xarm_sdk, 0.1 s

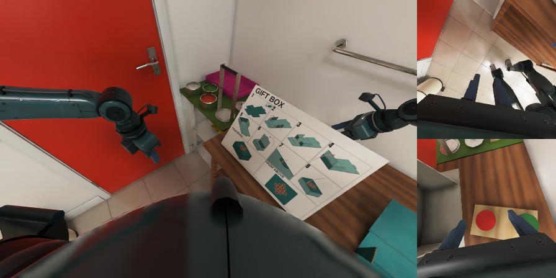R 523 -434 942, 40 36 -84, 67 -74 0, 92. L 349 215 953, 1 -8 -100, -50 -86 6, 30. Base. Head 5 50. Camera 106 7 1355, 64 6 -77, 9 -100 0
right.set_servo_cartesian([523.4, -433.8, 942.4, -180.0, -32.7, 42.2])
right.set_gripper_position(712)
left.set_servo_cartesian([349.0, 214.8, 953.2, 176.3, -2.6, -30.0])
left.set_gripper_position(231)
base.move(0.0, 0.0, 0.0)
head.move(5.0, 50.0)

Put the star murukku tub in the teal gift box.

right.set_servo_cartesian([529.6, -414.6, 905.7, -180.2, -32.6, 40.3])
left.set_servo_cartesian([349.1, 214.7, 953.0, 176.3, -2.6, -30.0])
base.move(-0.2, -0.2, 0.0)
